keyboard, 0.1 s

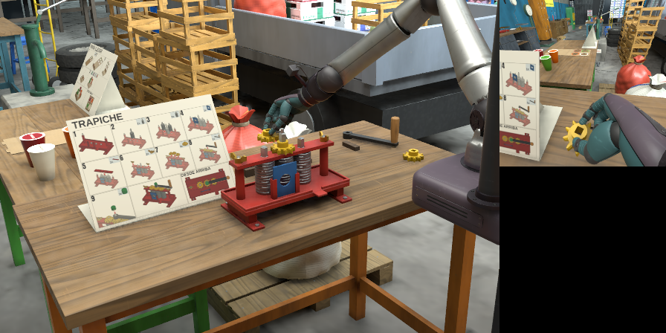R 32 542 1632, -57 79 -23, -38 0 92, 12, tips 14 29 124, 16 67 125, 7 45 63, -10 42 56, -22 41 51. Base. Camera 707, -2 37 93, 100 5 0

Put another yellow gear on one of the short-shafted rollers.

> a5 r13 s19 q4 x12
